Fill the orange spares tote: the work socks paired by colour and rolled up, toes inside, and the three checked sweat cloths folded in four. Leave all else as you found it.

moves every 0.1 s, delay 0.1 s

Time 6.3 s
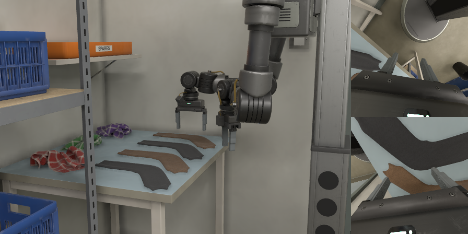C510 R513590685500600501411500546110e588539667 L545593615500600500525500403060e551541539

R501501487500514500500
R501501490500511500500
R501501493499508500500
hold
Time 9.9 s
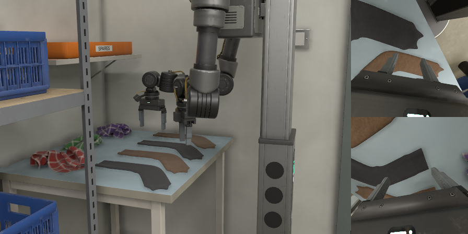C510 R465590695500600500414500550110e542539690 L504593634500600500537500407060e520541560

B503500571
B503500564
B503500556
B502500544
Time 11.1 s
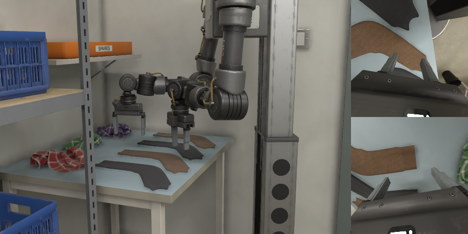C510 R447590669500600500404500527110e523539683 L500593620500600500559500419060e535541552

R509504517498502501460 L506503512500506500500
R515506529496503502460 L510505522500509500500
R520508537495504502460 L513507528500512500500
R522509541494504502471 L515507530500513500500
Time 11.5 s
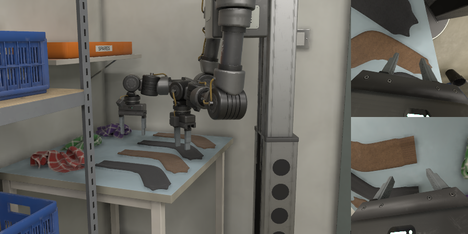C510 R452592678498600495405499530071e531541682 L504595627500600500550500413056e535541557

R522510542494504502500 L515508530500514500500
R521509541494505502500 L514508530501514500500
R521509540495505502500 L514507529501514500500
R518508533496504501500 L512505525501511500500
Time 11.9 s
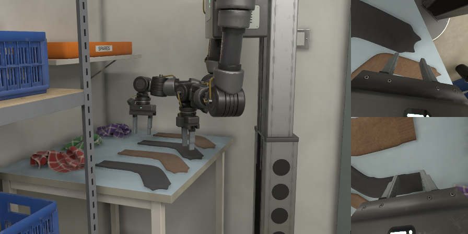C510 R460596694494599487407500536056e536540674 L509598638500600500532500405056e535541566

R513506525497502501500 L509504519500508500500
R506503514 L505503510
R502501505 L502501503500502499500
L500500499
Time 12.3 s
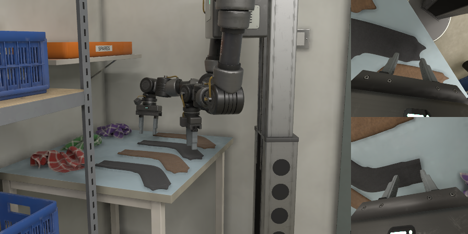C510 R464598701493598484407500538056e535540671 L512599644500600500526500403056e536540570

hold
hold
R501503501502501499500 L500503501
R502507501504501498500 L501506502500501500500
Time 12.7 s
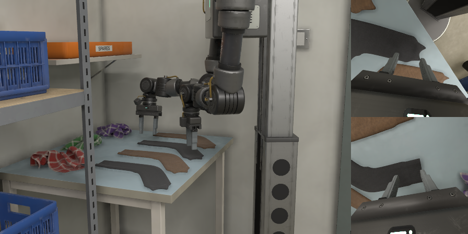C510 R464598701494599485407500538056e535540672 L512599643500600500525500403056e536540571

R503512502507500497500 L502511503
R503515503509499497500 L503513505500502501500
R504518503509500496500 L502515505500502501500
R503518502508500497500 L502515504
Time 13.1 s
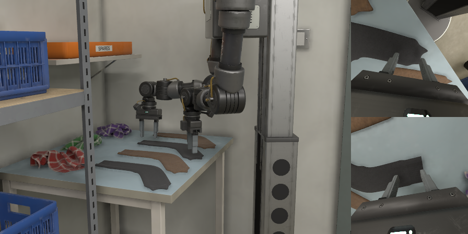C510 R465603702498600496407500538056e540541681 L513604645500600500523500403056e537540573

R502515501505500498500 L501513502500501500500
R501511500 L500510501
R500506500 L500506500
R500503500 L500503500
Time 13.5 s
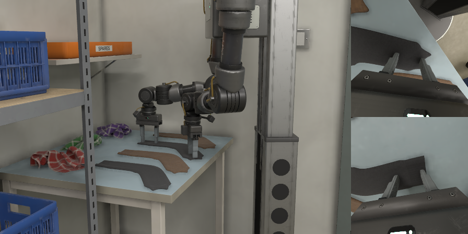C510 R466608703500600500407500538056e541541685 L513608646500600500522500402056e538539574

hold
R500502500 L500501500
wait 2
R500502500500500500497 L500501500500500500497
hold
